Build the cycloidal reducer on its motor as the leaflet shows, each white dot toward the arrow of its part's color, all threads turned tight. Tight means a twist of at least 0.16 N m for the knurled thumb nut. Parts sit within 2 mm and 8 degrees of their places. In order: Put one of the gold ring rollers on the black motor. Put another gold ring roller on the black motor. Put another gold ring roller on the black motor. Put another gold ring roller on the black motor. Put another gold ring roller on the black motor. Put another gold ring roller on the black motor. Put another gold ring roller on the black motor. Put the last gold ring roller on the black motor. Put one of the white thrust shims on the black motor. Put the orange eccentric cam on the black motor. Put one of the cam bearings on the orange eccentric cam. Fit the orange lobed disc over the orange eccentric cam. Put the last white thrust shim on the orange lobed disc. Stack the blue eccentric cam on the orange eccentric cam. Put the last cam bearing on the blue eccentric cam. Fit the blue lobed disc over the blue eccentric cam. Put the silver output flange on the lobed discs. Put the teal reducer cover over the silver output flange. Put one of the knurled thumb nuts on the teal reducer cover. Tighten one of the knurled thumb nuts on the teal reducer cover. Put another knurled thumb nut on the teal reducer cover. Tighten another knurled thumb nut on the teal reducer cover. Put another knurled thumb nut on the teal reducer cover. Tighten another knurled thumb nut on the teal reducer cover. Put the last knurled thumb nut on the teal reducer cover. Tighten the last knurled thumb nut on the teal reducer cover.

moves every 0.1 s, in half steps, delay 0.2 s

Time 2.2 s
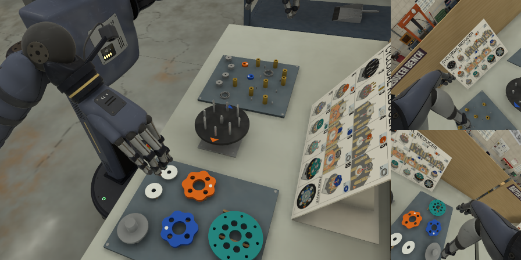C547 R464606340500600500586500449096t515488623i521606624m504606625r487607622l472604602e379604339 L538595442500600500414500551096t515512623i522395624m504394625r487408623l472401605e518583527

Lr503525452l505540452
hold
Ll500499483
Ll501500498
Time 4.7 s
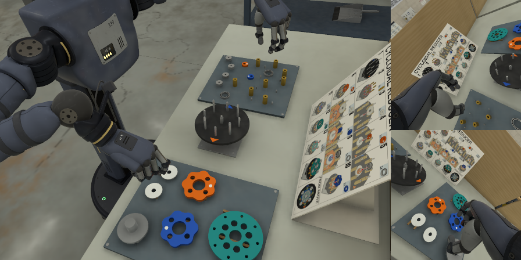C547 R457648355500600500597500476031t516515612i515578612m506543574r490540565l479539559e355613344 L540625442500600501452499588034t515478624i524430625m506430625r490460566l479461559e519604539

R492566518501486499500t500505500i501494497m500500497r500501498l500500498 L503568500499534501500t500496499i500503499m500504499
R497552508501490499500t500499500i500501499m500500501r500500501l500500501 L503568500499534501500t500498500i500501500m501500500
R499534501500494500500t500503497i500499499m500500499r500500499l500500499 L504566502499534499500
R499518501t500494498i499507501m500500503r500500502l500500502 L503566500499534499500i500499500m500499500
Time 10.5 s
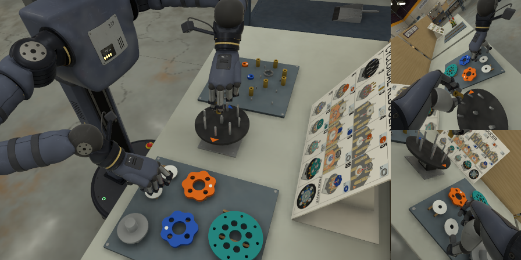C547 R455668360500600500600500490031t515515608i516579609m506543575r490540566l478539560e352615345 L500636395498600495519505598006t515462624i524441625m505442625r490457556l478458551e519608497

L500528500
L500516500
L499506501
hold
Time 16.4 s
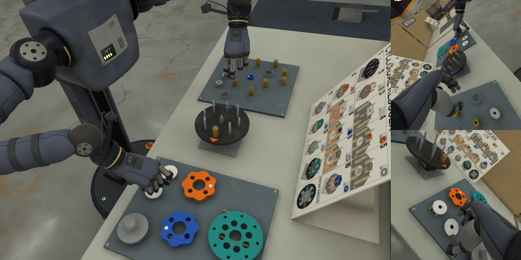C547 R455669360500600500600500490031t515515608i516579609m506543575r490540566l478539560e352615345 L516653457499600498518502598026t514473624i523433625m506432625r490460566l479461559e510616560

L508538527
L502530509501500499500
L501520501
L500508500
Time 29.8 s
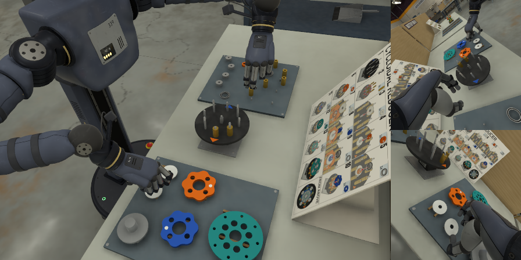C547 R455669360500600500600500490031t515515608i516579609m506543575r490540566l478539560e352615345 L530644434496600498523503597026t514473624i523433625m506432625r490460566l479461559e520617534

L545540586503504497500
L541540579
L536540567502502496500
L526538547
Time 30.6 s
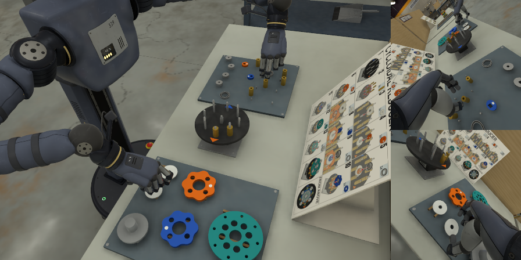C547 R455668361500600500600500490031t515515608i516579609m506543575r490540566l478539560e352615345 L545661462500600500527500596026t514473624i523433625m506432625r490460566l479461559e514622551

hold
hold
L500512500
L500524497
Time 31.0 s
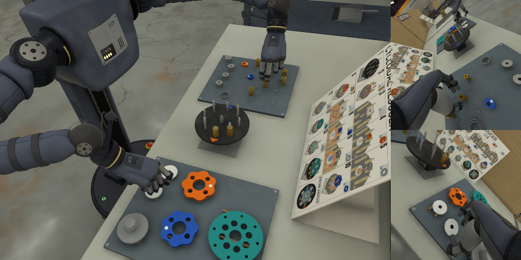C547 R455669361500600500600500490031t515515608i516579609m506543575r490540566l478539560e352615345 L545663462500600500527500596026t514473624i523433625m506432625r490460566l479461559e514622551

L500530497e499504501
L500530500
L500524500
L500518500
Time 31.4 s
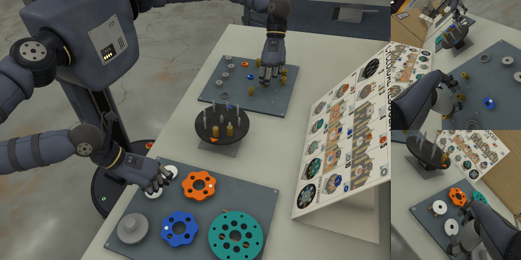C547 R455669360500600500600500490031t515515608i516579609m506543575r490540566l478539560e352615345 L545669461500600500527500596026t514473624i523433625m506432625r490460566l479461559e514624551

L500508500
hold
hold
Lt501496500i500503500m500504500
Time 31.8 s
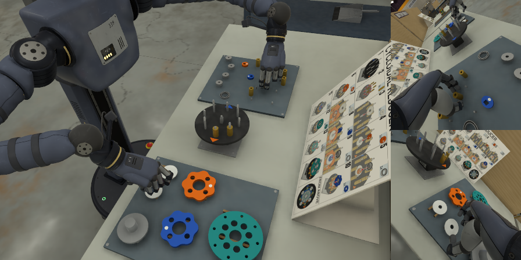C547 R455669360500600500600500490031t515515608i516579609m506543575r490540566l478539560e352615345 L545671461500600500527500596026t514473624i523433625m506432625r490460566l479461559e514625551

Lt501495500i500504500m500505500
Lt500495500i500504500m500505500
Lt500496500i500504500m500505500
Lt500496500i500504500m500505500
Lt500496500i500504500m500505500
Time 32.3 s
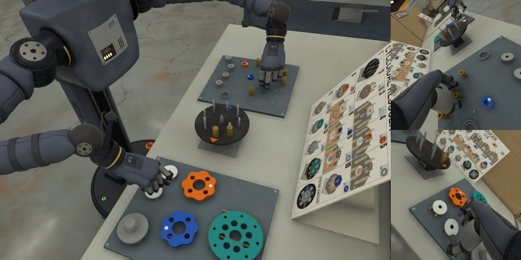C547 R455669360500600500600500490031t515515608i516579609m506543575r490540566l478539560e352615345 L545671461500600500527500596014t515468624i523438625m506439626r490460566l479461559e514625551

Li500505500m500506500
Lt500500499i500505500m500500499
Lt500500499i500505500
Lt501490498i499502499m500505498r500499499
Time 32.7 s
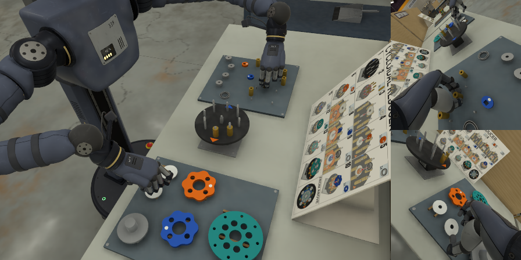C547 R455669360500600500600500490031t515515608i516579609m506543575r490540566l478539560e352615345 L545671461500600500527500596011t515467625i524442626m506442626r490460566l479461559e514625551

Lt502482495i499504498m500509497r500500497l500499498
Lt501486496i499502498m500508498l501500497
Lt501486496i499505498m499509497r500500497l501499497
Lt500486495m499510496r500500497l501499498
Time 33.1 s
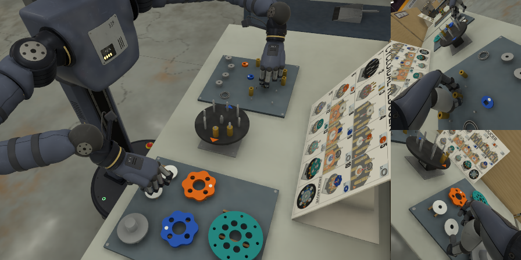C547 R455669360500600500600500490031t515515608i516579609m506543575r490540566l478539560e352615345 L545671461500600500527500596008t516465624i524443625m507441626r490460563l479461557e514625551

Lr500500497l500500498
Lr500500497l500500498
Lr500500497l500500498
L500498500
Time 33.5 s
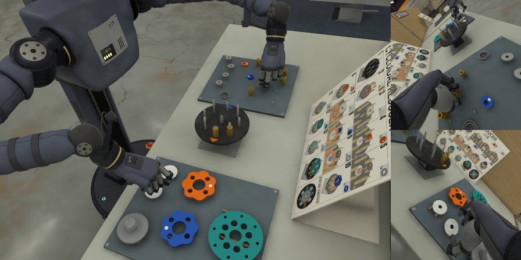C547 R455669360500600500600500490031t515515608i516579609m506543575r490540566l478539560e352615345 L545671461500600500527500596007t516464624i523444625m507442626r490460560l479460554e514625551

L500482500m499510495r500499498l500499498
L500460500
L497436497
L492422491500502500500r499499499l500499499
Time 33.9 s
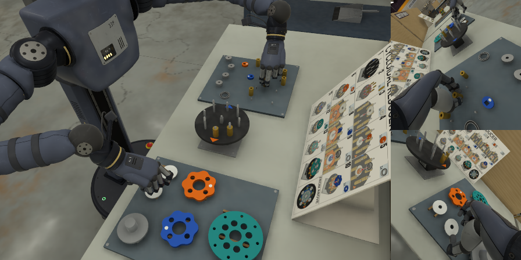C547 R455669360500600500600500490031t515515608i516579609m506543575r490540566l478539560e352615345 L545667461500600500527500596007t516464624i523444625m506442626r491459558l479459552e514623551

L473426470499506501500
L455438449499508501500
L443452436499510501500t499487496r500499499e518480457
L439458428499508501500
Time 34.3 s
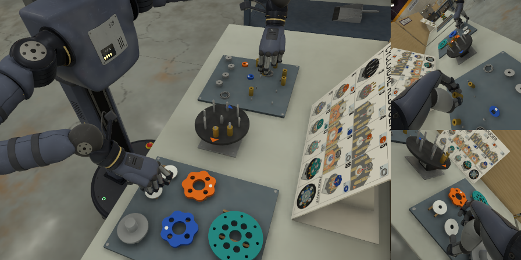C547 R455668361500600500600500490031t515515608i516579609m506543575r490540566l478539560e352615345 L539652455499600499530501595007t516464624i523444625m506442626r490459557l478458551e516619547

L436462428499508501500
L438464430499508501500
L439464428499508501500
L438466427499508501500e512484436
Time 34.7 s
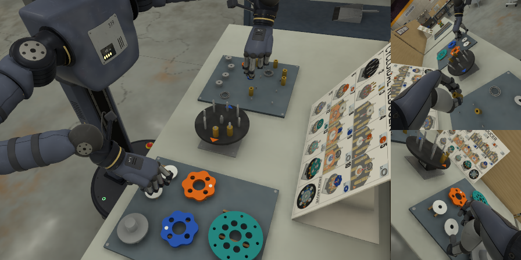C547 R455669360500600500600500490031t515515608i516579609m506543575r490540566l478539560e352615345 L526644440499600499536502593007t516465624i523444625m506442626r490458556l478458551e520616536

L435474427497508503500e509482435
L434482425497508503500
L434488425499510501500t498486496i500503499m500510495r500499499
L434492425497508500500
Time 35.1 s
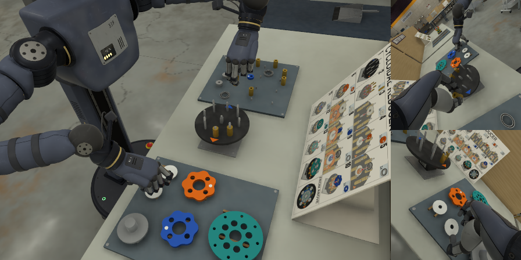C547 R455669360500600500600500490031t515515608i516579609m506543575r490540566l478539560e352615345 L512638424497600498542503591007t516465624i523444625m506442626r490458556l478458551e522613521

L436494425497508500500
L438494430497508503500
L445500439499506501500e491494441
L456510451497506500500e490496450
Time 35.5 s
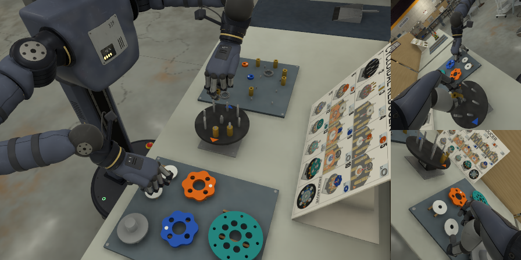C547 R455669360500600500600500490031t515515608i516579609m506543575r490540566l478539560e352615345 L498636408496600497548505588007t516465625i524444625m507442626r490457556l478458551e521612505

L473518470
L489526488499504501500t498486495i499502499m498511494
L499520499
L501510501
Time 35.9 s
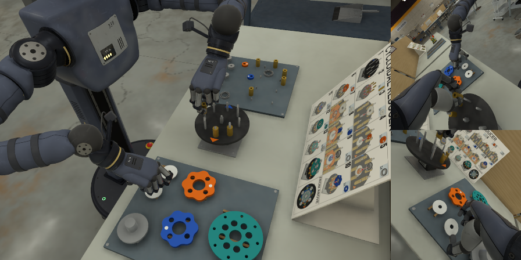C547 R455669360500600500600500490031t515515608i516579609m506543575r490540566l478539560e352615345 L492640401496600496551505586007t515465625i524444625m507442626r490457556l478458551e519613498

hold
L499500501
hold
hold
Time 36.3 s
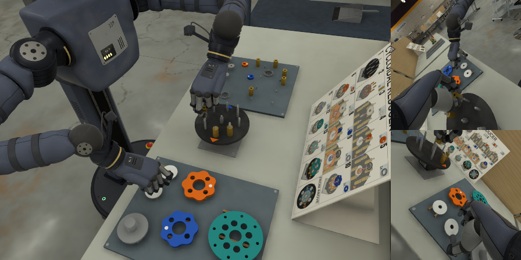C547 R455669360500600500600500490031t515515608i516579609m506543575r490540566l478539560e352615345 L492641401496600496551506586006t515464625i524444625m505442625r490457556l478458551e519614498

L500500500
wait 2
L498500504499500496500
L497502505498500491500
L498504504
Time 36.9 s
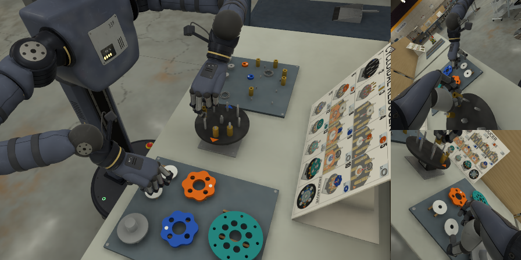C547 R455669360500600500600500490031t515515608i516579609m506543575r490540566l478539560e352615345 L492642401497600495551506586006t515464625i524444625m505442625r490457556l478458551e519614498

L499508501t498487495m500512494
L500512500
L500512500
L500512500
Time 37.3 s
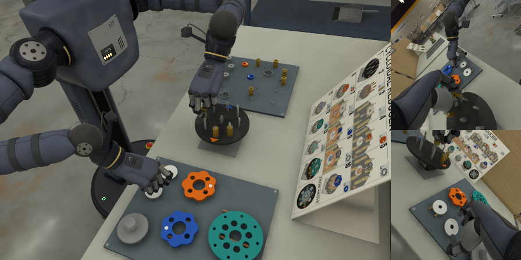C547 R455669360500600500600500490031t515515608i516579609m506543575r490540566l478539560e352615345 L491643401499600495551505586006t515464624i524444625m505442625r490457556l478458551e519615499

L500512500
L501512501
L501510501
L500510500
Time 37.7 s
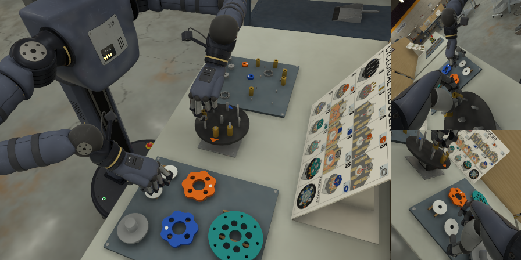C547 R455669360500600500600500490031t515515608i516579609m506543575r490540566l478539560e352615345 L491646401499600495551505586006t515464624i524444624m505442625r490457556l478458551e519616499

L500512500
L499512501t497487496
L499510501
L500510500
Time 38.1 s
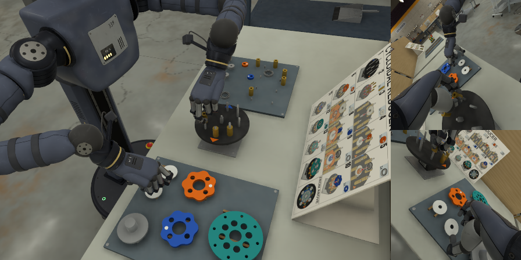C547 R455669360500600500600500490031t515515608i516579609m506543575r490540566l478539560e352615345 L491648401499600495551505586006t515464624i523444624m505442625r490457556l478458551e519618500

L500510500
L500512500
L500512500
L500512500t498485495m500513494
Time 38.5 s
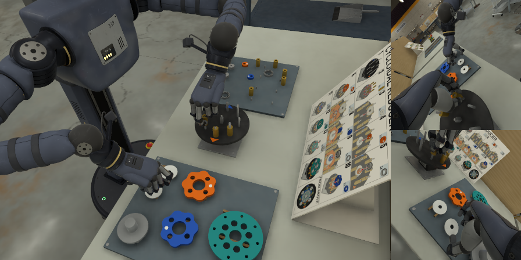C547 R455669360500600500600500490031t515515608i516579609m506543575r490540566l478539560e352615345 L491651401499600495551505586007t515465625i523445624m505442625r490457556l478458551e519619500

L501510501
L500510503
L499512501
L500512500
